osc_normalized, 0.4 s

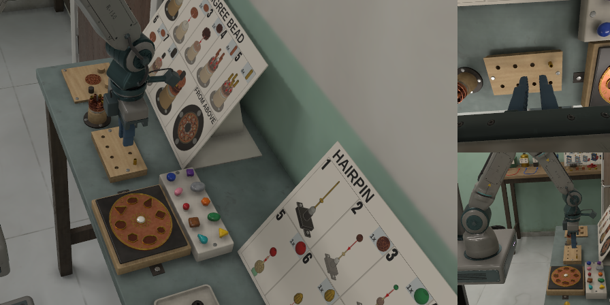R 455 81 74, 0 0 -100, -3 -100 0, 16. Base. Camera 105 -792 984, 41 59 -70, 88 -45 15

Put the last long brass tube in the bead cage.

[0.024, -0.149, -0.188, 0.000, 0.000, 0.000, 0.71, 0.000, 0.000, 0.000]
